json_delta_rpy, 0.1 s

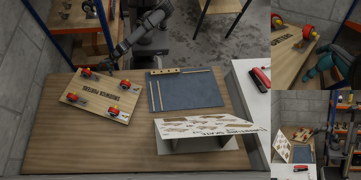R 400 -277 18, 48 -18 -86, -40 -92 -3, 81, tips 13 -11 103, 20 89 104, 5 89 105. Base. Camera 973 -34 890, -44 -4 -90, 1 100 -5

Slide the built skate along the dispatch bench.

{"arm": {"position": {"x": 11.3, "y": -2.1, "z": 0.1}, "rotation": {"roll": -0.3, "pitch": -0.7, "yaw": 1.0}, "grip": 0.99}}
